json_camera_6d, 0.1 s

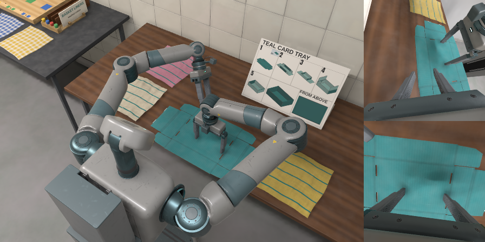R 126 100 1529, 4 63 77, 79 45 -41, 128. L 118 -87 1618, 20 95 24, -51 31 -80, 60. Base. Camera 1257, -4 -64 -77
{"right": {"position": [0.126, 0.100, 1.529], "rotation": [0.605, -0.632, 0.483, 0.795, 0.446, -0.412], "gripper": 0.128}, "left": {"position": [0.118, -0.087, 1.618], "rotation": [0.835, -0.037, -0.550, -0.514, 0.305, -0.802], "gripper": 0.060}, "base": [0.000, 0.000, 0.000]}

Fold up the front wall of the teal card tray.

{"right": {"position": [0.120, 0.109, 1.527], "rotation": [0.613, -0.620, 0.490, 0.789, 0.451, -0.417], "gripper": 0.128}, "left": {"position": [0.118, -0.087, 1.618], "rotation": [0.835, -0.037, -0.549, -0.514, 0.305, -0.802], "gripper": 0.060}, "base": [0.000, 0.000, 0.000]}
